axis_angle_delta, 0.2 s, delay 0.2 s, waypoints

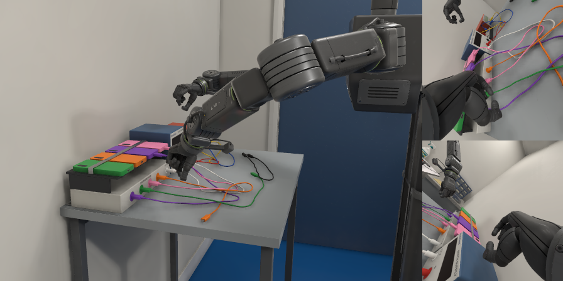R 665 -122 1029, 33 54 -77, 17 77 61, 7, tips 15 26 90, 15 53 92, 6 36 62, -9 34 55, -18 33 50. L 533 238 903, 28 13 -95, -53 85 -3, 6, tips 14 -26 90, 15 -53 92, 6 -36 62, -8 -33 55, -18 -33 50. Base. Camera 178 1184 1255, 27 -93 -24, -96 -28 1

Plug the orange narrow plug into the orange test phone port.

right position: 0.0 0.0 0.0; rotation: -0.27 -0.94 -0.21 0.4; gripper: 0.7; thumb: 0.0 0.0 0.0; index: 0.0 0.1 0.0; middle: 0.0 0.0 0.0; ring: 0.0 0.0 0.0; little: 0.0 0.0 0.0
left position: -7.1 3.7 -1.8; rotation: -0.13 0.10 0.99 30.7; gripper: 0.7; thumb: 0.0 0.0 0.0; index: 0.0 0.0 0.0; middle: 0.0 -0.1 -0.1; ring: 0.0 0.0 0.0; little: 0.0 0.0 0.0
base: 0.0 0.1 0.0
